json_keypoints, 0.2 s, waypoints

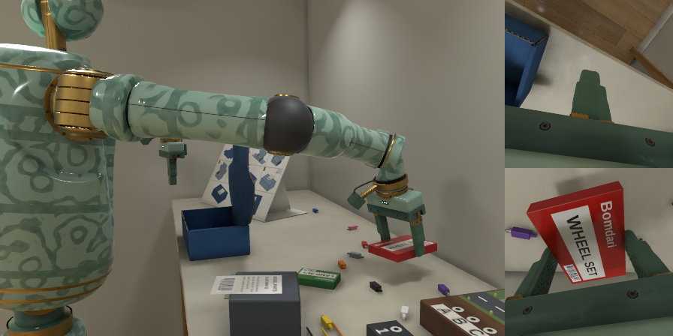R 636 -430 871, 26 -2 -96, 8 100 0, 78. L 433 246 952, -1 0 -100, 14 99 0, 0. Base. Camera -128 -978 1165, 57 81 -14, 81 -58 -3
{"right": {"points": [604.1, -427.3, 986.6, 631.8, -478.5, 870.7, 639.8, -380.8, 871.0]}, "left": {"points": [434.3, 245.3, 1072.0, 434.4, 255.6, 952.0, 431.6, 235.8, 951.9]}, "base": [0.0, 0.0, 0.000]}

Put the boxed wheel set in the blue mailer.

{"right": {"points": [583.5, -413.0, 1031.5, 607.2, -461.1, 914.7, 616.0, -369.2, 915.1]}, "left": {"points": [434.0, 245.2, 1072.0, 434.2, 255.8, 952.0, 431.3, 235.5, 952.0]}}
